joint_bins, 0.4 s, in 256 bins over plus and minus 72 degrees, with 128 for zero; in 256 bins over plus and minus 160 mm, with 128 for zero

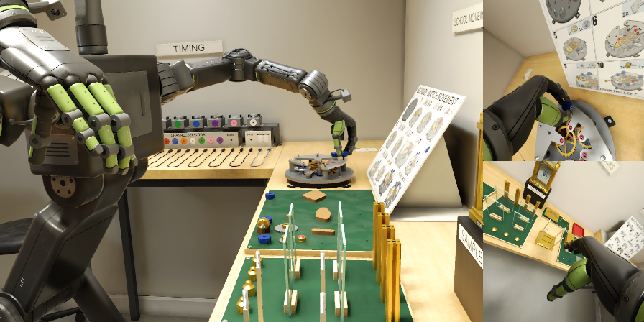R joints -17 79 59 116 86 -97 16, 350 -457 254, 0 0 -100, 100 0 0, 96, tips 15 -12 123, 21 106 124, 4 106 125, -13 107 122, -28 104 102. L joints 112 71 -123 101 57 -75 92, 491 479 75, 0 -1 -100, -56 -83 0, 17, tips 16 -29 125, 23 -61 126, 6 -61 125, -10 -43 56, -22 -42 51. Torso joints 430. Base. Camera 683 -835 344, -36 91 -21, 93 35 -5

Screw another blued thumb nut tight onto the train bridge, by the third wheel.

128 128 128 128 128 128 128 255 128 128 128 128 128 128 128 128 128 128 128 128 128 128 128 127 128 128 128 127 129 129 6 128 128 128 128 128 128 128 128 128 128 128 128 128 128 128 128 128 128 128
